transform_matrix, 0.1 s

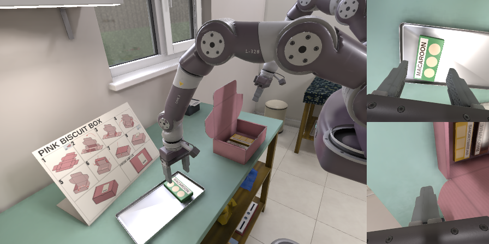R 471 -330 180, 25 20 -95, 1 98 21, 0. L 509 272 97, -1 0 -100, 20 98 0, 69. Base. Camera 115 655 600, 59 -66 -47, -77 -63 -8
right matrix: -0.967 0.006 0.255 0.471 0.060 0.977 0.203 -0.330 -0.248 0.212 -0.945 0.180; gripper: 0.000
left matrix: -0.980 0.197 -0.009 0.509 0.197 0.980 0.002 0.272 0.009 0.000 -1.000 0.097; gripper: 0.069
base: 0.000 0.000 0.000

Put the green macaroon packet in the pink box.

right matrix: -0.967 0.006 0.254 0.471 0.060 0.977 0.204 -0.330 -0.247 0.212 -0.946 0.180; gripper: 0.002
left matrix: -0.980 0.198 -0.009 0.511 0.198 0.980 0.002 0.272 0.009 0.000 -1.000 0.092
